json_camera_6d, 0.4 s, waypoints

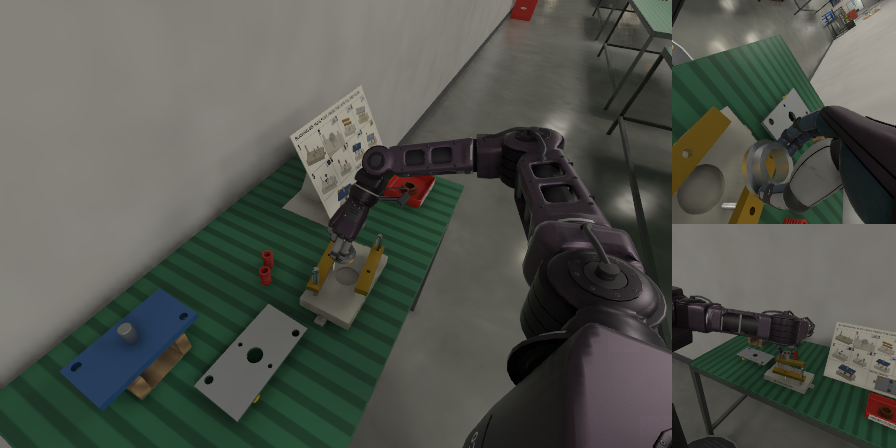R 16 53 731, -24 64 73, -44 60 -67, 38, tips 13 14 104, 20 65 105, 6 64 105, -8 36 47, -18 35 42. Base. Camera 1493, 5 -72 -69
{"arm": {"position": [0.016, 0.053, 0.731], "rotation": [0.865, 0.484, -0.133, -0.440, 0.601, -0.667], "gripper": 0.038, "thumb": [0.013, 0.014, 0.104], "index": [0.020, 0.065, 0.105], "middle": [0.006, 0.064, 0.105], "ring": [-0.008, 0.036, 0.047], "little": [-0.018, 0.035, 0.042]}, "base": [0.000, 0.000, 0.000]}

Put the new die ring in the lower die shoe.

{"arm": {"position": [0.032, 0.069, 0.763], "rotation": [0.871, 0.475, -0.123, -0.427, 0.610, -0.668], "gripper": 0.024, "thumb": [0.014, 0.039, 0.098], "index": [0.018, 0.051, 0.102], "middle": [0.005, 0.053, 0.102], "ring": [-0.008, 0.035, 0.047], "little": [-0.018, 0.034, 0.043]}, "base": [0.000, 0.000, 0.000]}
